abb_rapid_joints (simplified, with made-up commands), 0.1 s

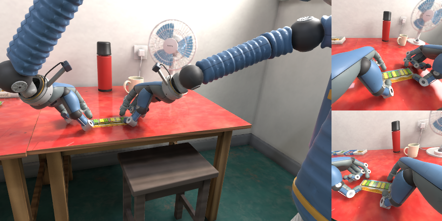R joints 80 -22 66 59 32 40 -46, 652 485 581, 3 63 -78, 100 0 4, 29, tips 30 37 178, 30 113 180, 10 70 119, -18 65 106. L joints 109 32 -31 75 -91 68 87, 651 608 581, 3 -59 -81, -100 0 -4, 29, tips 30 -37 179, 30 -113 180, 11 -70 118, -18 -65 105. Torso joints 24. Camera -158 645 926, 87 -36 -35, -36 -93 6
T_ROB_R: MoveAbsJ [80.2,-22.1,65.8,59.3,32.4,40.5,-45.8], v10, fine, tool0;
T_ROB_R: g_MoveTo 29.1;
T_ROB_R: Set_thumb [29.9,36.6,178.2];
T_ROB_R: Set_index [29.9,113.2,180.3];
T_ROB_R: Set_middle [10.5,69.9,118.7];
T_ROB_R: Set_ring [-18.2,64.5,105.5];
T_ROB_L: MoveAbsJ [108.8,32.5,-30.8,75.3,-90.8,67.7,86.7], v10, fine, tool0;
T_ROB_L: g_MoveTo 28.9;
T_ROB_L: Set_thumb [30.0,-36.9,178.6];
T_ROB_L: Set_index [29.9,-113.3,180.3];
T_ROB_L: Set_middle [10.6,-70.2,117.9];
T_ROB_L: Set_ring [-18.5,-64.5,105.3];
Set_torso [23.8];

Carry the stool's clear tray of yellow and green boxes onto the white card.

T_ROB_R: MoveAbsJ [83.0,-21.3,66.8,62.3,34.4,42.0,-46.2], v150, fine, tool0;
T_ROB_R: g_MoveTo 38.2;
T_ROB_R: Set_thumb [27.3,27.1,192.7];
T_ROB_R: Set_index [26.4,123.8,197.4];
T_ROB_R: Set_middle [10.5,70.1,118.9];
T_ROB_R: Set_ring [-18.2,64.5,105.7];
T_ROB_L: MoveAbsJ [112.1,31.6,-33.0,77.3,-91.8,68.3,87.5], v150, fine, tool0;
T_ROB_L: g_MoveTo 38.3;
T_ROB_L: Set_thumb [27.5,-26.9,192.6];
T_ROB_L: Set_index [26.4,-123.9,197.4];
T_ROB_L: Set_middle [10.6,-69.8,119.2];
T_ROB_L: Set_ring [-18.5,-64.5,105.5];
